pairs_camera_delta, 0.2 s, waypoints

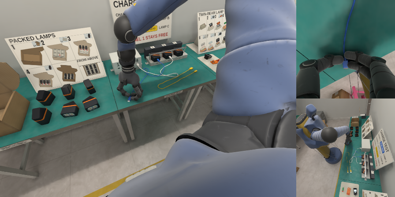R -102 -8 678, -3 72 69, 95 24 -21, 5, tips 0 -17 158, 15 6 159, -15 16 160. Base. Camera 519, 0 -64 -77

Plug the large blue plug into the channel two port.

position x=+0 y=-6 z=-8 rotation rx=-0.2 ry=-0.1 rz=+0.0 grip=-5 thumb thumb_x=+0 thumb_y=+4 thumb_z=-2 index index_x=+0 index_y=-2 index_z=+0 middle middle_x=+0 middle_y=-5 middle_z=-2 | base forward=+0 left=+0 turn_left=+0.0
